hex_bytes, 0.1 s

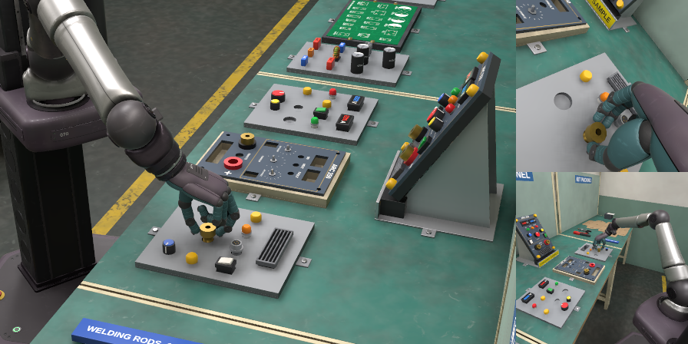R -83 830 1213, 0 100 0, 100 0 6, 26, tips 15 27 125, 23 68 125, 6 68 126, -10 40 66, -21 39 59. Base. Camera 870, 0 51 86, 100 0 0

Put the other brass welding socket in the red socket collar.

801801807800800800CFB8018118028007EF8008007EC802800800800800800800800800800
